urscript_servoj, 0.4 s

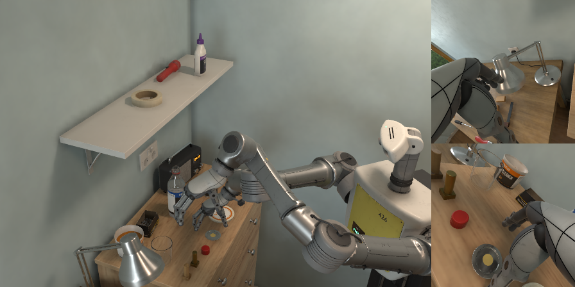R joints 105 8 132 118 -49 -70 -102, 511 -449 48, 3 4 -100, 96 -27 2, 104, tips 9 -10 133, 26 112 135, 7 113 135, -11 43 71. L joints 106 19 -57 76 65 -101 73, 688 -121 421, 0 0 -100, -100 0 0, 104, tips 9 10 133, 25 -112 135, 7 -113 135, -11 -113 131. Torso joints 801. Camera 1028 794 1211, -34 -80 -50, -92 38 2
servoj([1.8393, 0.1400, 2.3117, 2.0573, -0.8478, -1.2235, -1.7762]) # right
rq_move(0) # right
set_thumb([0.009, -0.010, 0.133]) # right
set_index([0.026, 0.112, 0.135]) # right
set_middle([0.007, 0.113, 0.135]) # right
set_ring([-0.011, 0.043, 0.071]) # right
servoj([1.8513, 0.3349, -0.9946, 1.3260, 1.1302, -1.7591, 1.2780]) # left
rq_move(0) # left
set_thumb([0.009, 0.010, 0.133]) # left
set_index([0.025, -0.112, 0.135]) # left
set_middle([0.007, -0.113, 0.135]) # left
set_ring([-0.011, -0.113, 0.131]) # left
set_torso([0.801])

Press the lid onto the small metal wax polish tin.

servoj([1.8130, 0.0942, 2.3222, 2.0688, -0.8150, -1.2028, -1.7994]) # right
set_ring([-0.012, 0.043, 0.072]) # right
servoj([1.8512, 0.3344, -0.9950, 1.3251, 1.1297, -1.7581, 1.2777]) # left
